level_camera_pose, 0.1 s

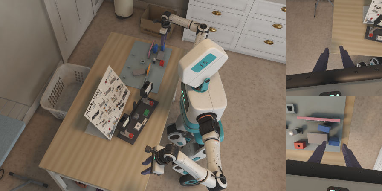R 193 1672 1665, 0 100 0, 37 0 93, 57. L 29 1400 500, -43 90 4, 11 1 99, 39. Base. Camera 1780, 1 83 56, 100 -2 0
R548918666500600500537500593057 L507850375457590504511501599039 B500500500

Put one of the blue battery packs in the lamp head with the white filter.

R548920666500600500537500593057
